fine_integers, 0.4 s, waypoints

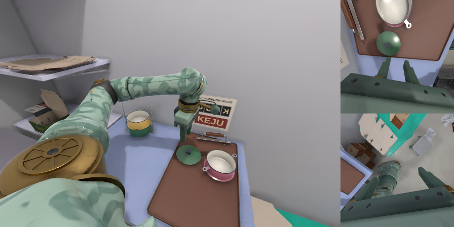R 405 -249 269, 0 0 -100, 0 -100 0, 110. L 401 338 165, 0 1 -100, -92 -40 0, 36. Base. Head 54 33. Camera 134 72 506, 49 68 -54, 81 -59 0
40479,-24885,26883,31407,-1,-11,11000,40052,33772,16476,-26254,17152,107,3563,0,0,0,9412,5754

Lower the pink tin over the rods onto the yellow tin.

40472,-24881,26881,31416,0,-9,11000,45292,19603,10993,-27622,14987,42,3563,-1,1,2,9406,5755
